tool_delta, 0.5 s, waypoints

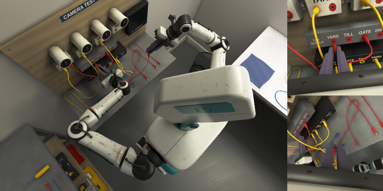R 67 776 567, -57 82 0, 82 57 -1, 10. L -242 854 491, -66 34 67, 71 0 70, 10. Base. Camera 1038, 4 94 34, 100 -4 0

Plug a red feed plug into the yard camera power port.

R500500500500500500490 L505497514500504500490 B500500500
